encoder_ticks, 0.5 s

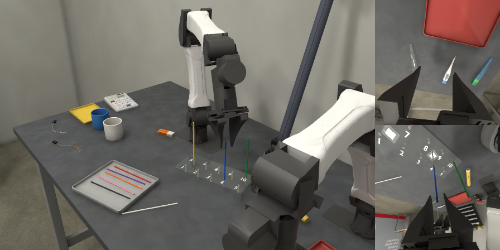R joints 62 -14 112 53 91 1, 193 -49 150, 23 42 -88, -87 49 0, 28. L joints 0 28 73 82 89 -3, 399 296 109, -5 -1 -100, 5 100 -2, 75. Camera 822 521 655, -58 -67 -47, -75 66 -2
2758,1887,3327,2655,3080,2064,28,2054,2363,2882,2979,3062,2019,75

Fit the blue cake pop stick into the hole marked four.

2758,1817,3223,2826,3080,2064,28,2054,2363,2882,2979,3062,2019,75
